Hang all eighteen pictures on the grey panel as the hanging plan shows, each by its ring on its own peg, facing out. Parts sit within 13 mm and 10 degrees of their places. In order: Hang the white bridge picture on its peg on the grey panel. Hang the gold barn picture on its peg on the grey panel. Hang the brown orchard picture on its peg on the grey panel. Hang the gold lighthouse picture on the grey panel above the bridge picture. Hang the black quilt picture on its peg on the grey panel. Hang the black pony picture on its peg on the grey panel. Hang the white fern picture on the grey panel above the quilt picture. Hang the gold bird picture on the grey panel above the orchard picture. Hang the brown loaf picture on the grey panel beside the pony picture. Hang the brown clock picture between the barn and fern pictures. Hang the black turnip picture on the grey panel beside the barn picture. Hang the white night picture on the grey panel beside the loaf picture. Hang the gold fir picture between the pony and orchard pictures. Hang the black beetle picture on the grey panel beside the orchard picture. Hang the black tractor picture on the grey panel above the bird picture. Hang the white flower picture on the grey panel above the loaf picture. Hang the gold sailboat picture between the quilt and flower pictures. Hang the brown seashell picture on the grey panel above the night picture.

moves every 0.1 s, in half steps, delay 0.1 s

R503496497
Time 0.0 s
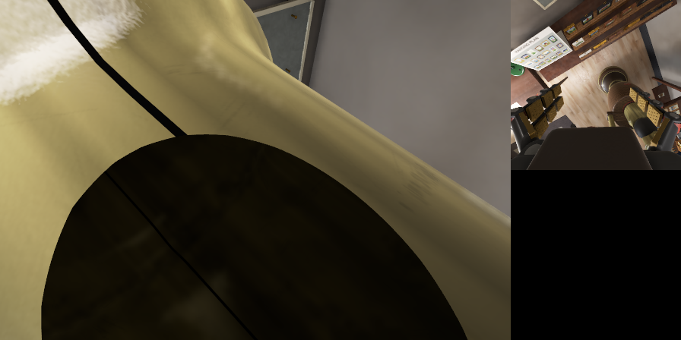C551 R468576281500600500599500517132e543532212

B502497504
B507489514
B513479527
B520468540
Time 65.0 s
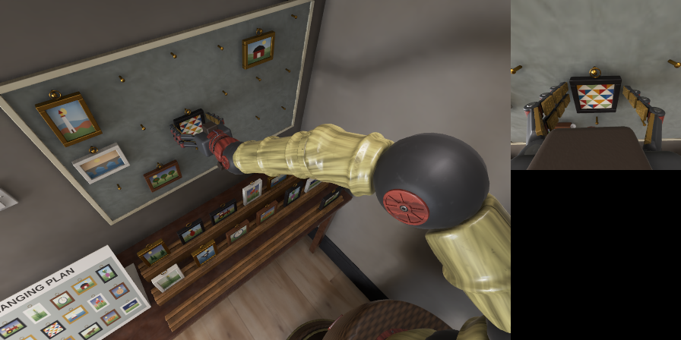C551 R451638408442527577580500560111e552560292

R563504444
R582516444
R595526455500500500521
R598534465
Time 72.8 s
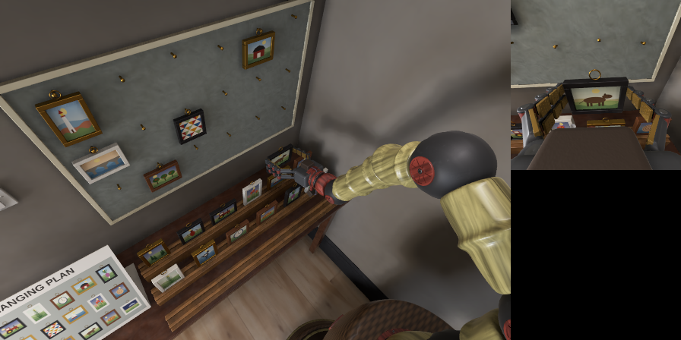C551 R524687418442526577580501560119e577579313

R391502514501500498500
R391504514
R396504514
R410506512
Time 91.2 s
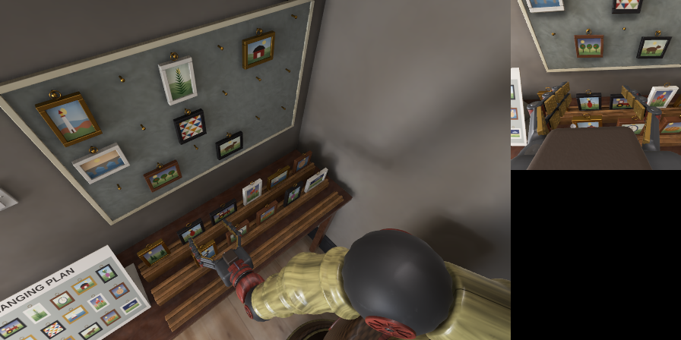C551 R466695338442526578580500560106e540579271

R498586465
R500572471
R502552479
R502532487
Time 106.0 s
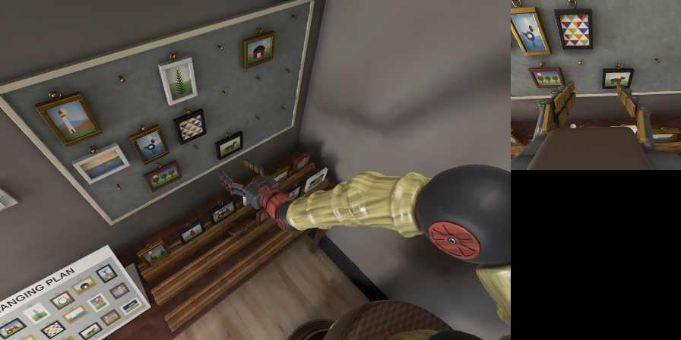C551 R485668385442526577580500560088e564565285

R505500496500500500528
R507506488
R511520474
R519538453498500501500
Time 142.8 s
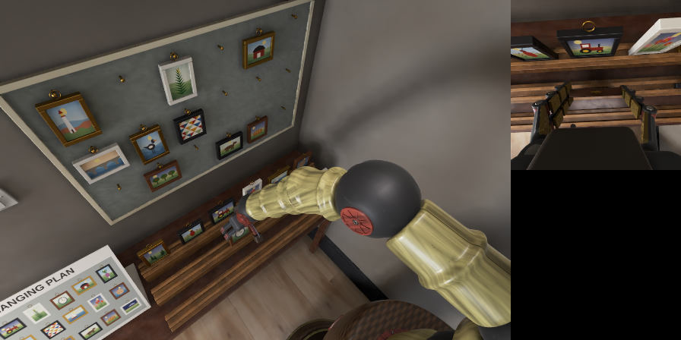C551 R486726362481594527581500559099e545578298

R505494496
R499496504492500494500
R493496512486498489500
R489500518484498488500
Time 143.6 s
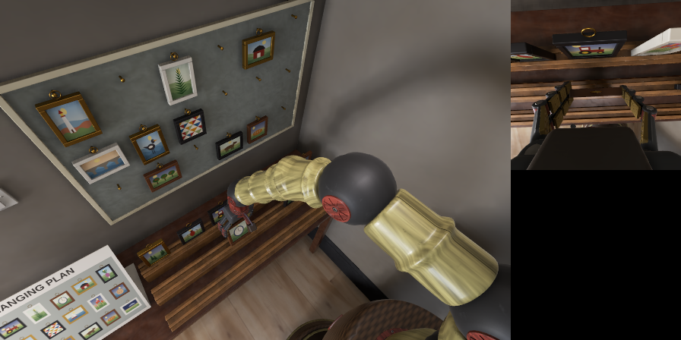C551 R484726365490598514580500560099e541581304

hold
hold
hold
R501496502
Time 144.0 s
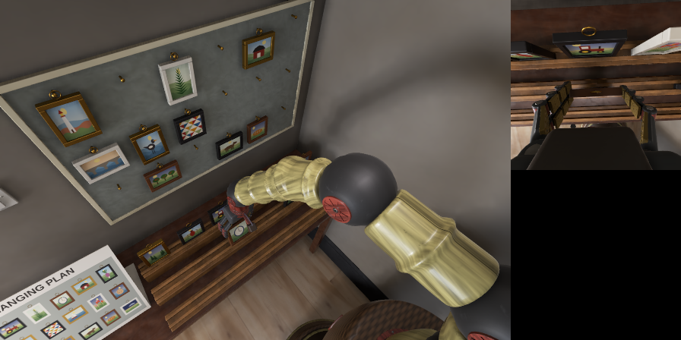C551 R484726365490598515580500560099e541581304

R499496504
R498496507
R497498509
R498500507
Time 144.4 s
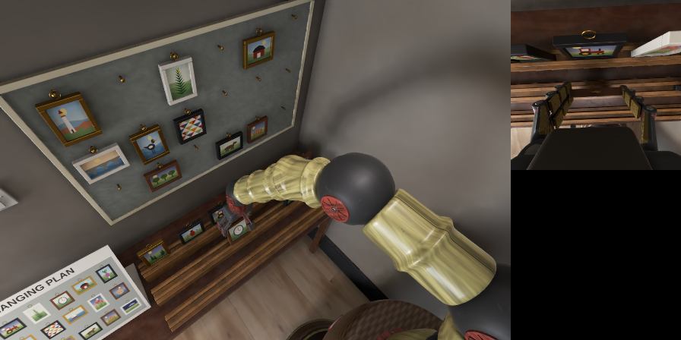C551 R483726366490598515580500560099e540581305

R499498504
R502496501503500503500
R505496496508500506500
R508496491511500507500
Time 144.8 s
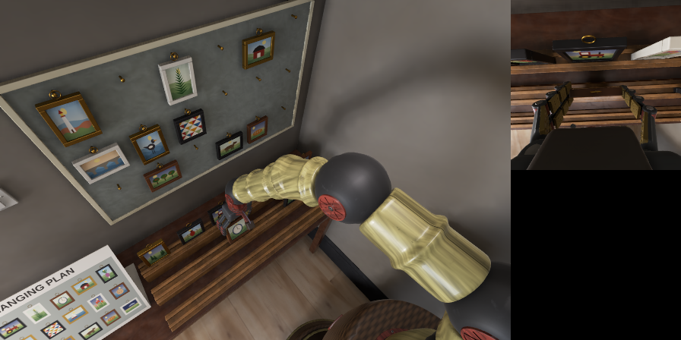C551 R482727367489598515580500560099e540582305

R509496489511500509500
R508498491509500510500
R510500491509500508500
R510498491510500505500
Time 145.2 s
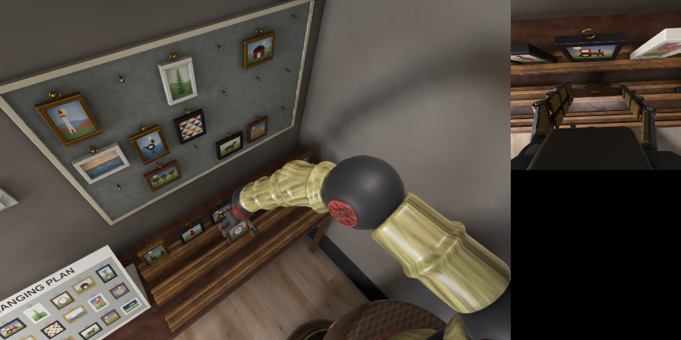C551 R484727366483596523580500560099e543580302

R508498491511500507500
R509498489511500507500
R510498491509500508500
R508500491508500506500
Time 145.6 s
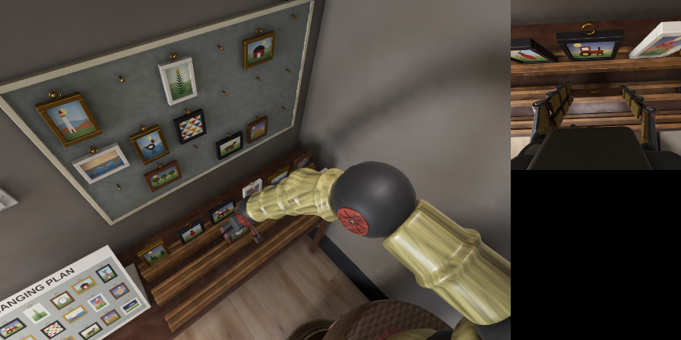C551 R485728364478593530580500560099e545580298

R506502492507500504500
R504504493505500503500
hold
R502498499
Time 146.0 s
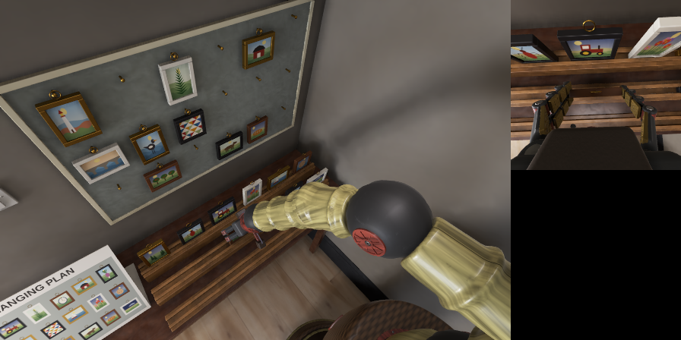C551 R486728363474590535580500560099e550584293

hold
hold
hold
hold
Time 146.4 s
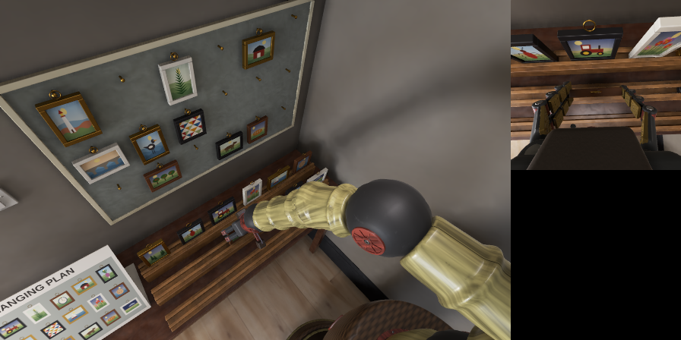C551 R486728363475590535580500560099e549583293

hold
R504496499500500500521
R503498497
hold
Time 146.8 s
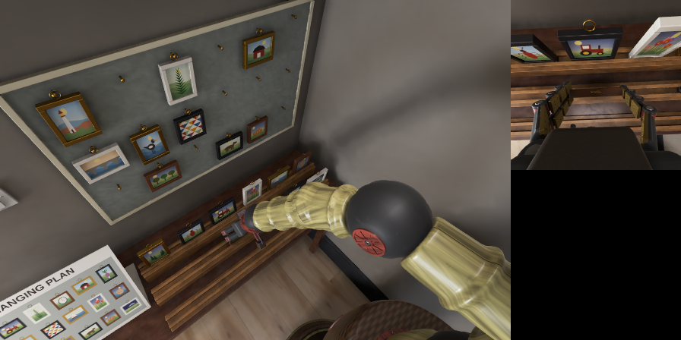C551 R486728363474590535580500560099e550583293

hold
hold
hold
hold
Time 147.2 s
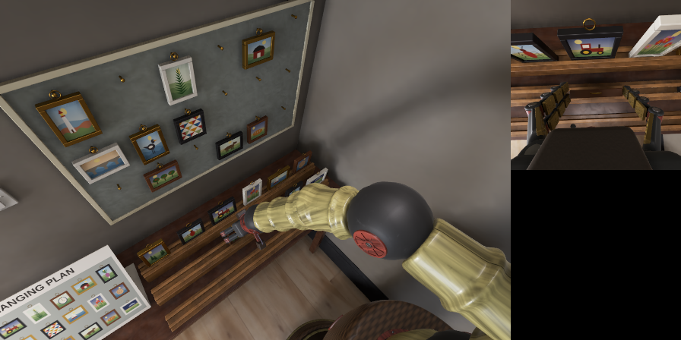C551 R486728362474590535580500560113e550584293

hold
hold
hold
hold
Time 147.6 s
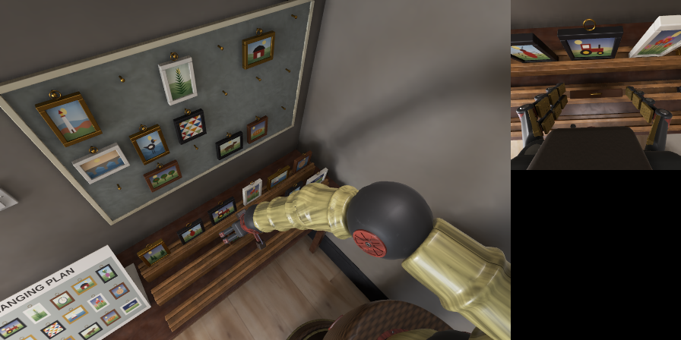C551 R486728362474590535580500560120e550584293

hold
hold
R504494499
R504484499
R505472496503500503500
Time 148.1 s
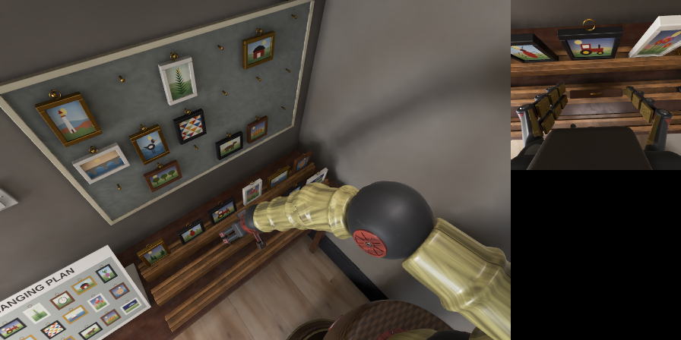C551 R486728362475590535580500560120e550583293

R507458494509498510500
R509454489513496517500
R510462491513496517500
R508478493510498514500
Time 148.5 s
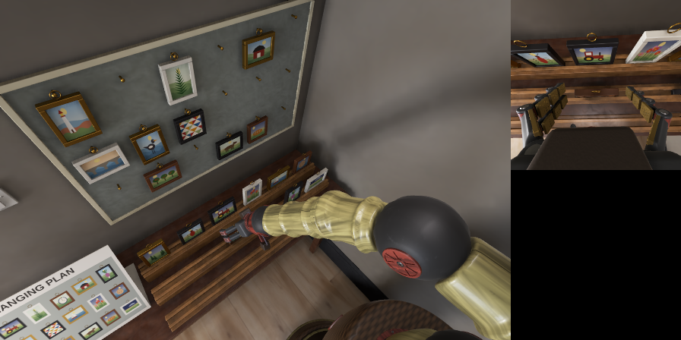C551 R487720361466585540579502561120e558582285

R500488494506496513500e528522475
R498488492505496511500
R507482496510496512500e522506483
R515472494519498515500
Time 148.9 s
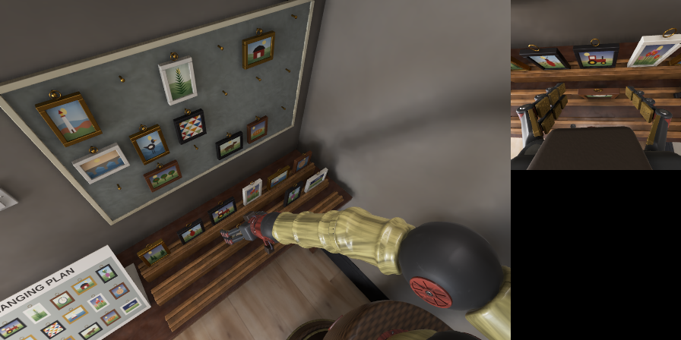C551 R487718359458580544577506563120e565586278

R521472485525498520500
R522480477528496523500e507488496
R521488471526496526500e497496503
R519500473528498523500e482510516
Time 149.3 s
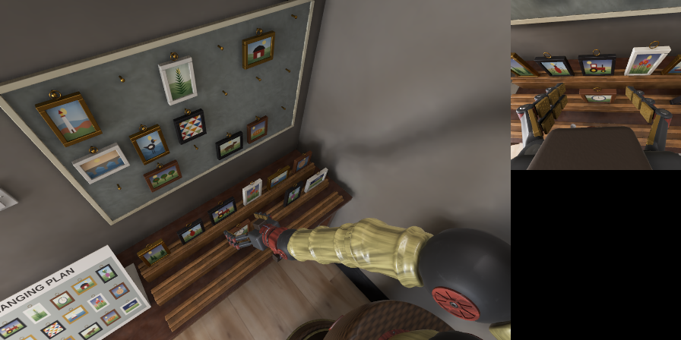C551 R491713356447564555575506566120e569583274

R518512476529500521500
R511520482530506518500
R509528489530510516500
R505532494528512517500
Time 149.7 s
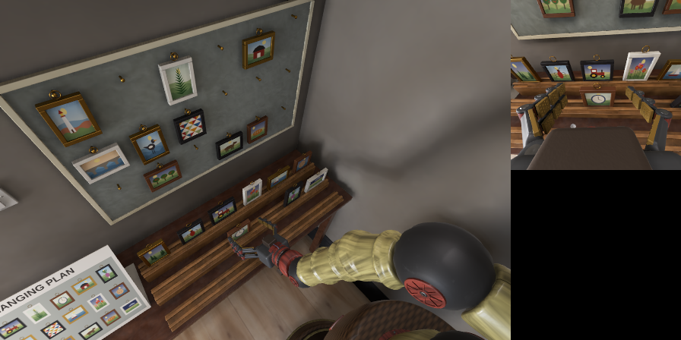C551 R494715352441546566576503565120e564587279

R503536497525510515500
R501532498518506511500
R501524498
R499510498503500503500
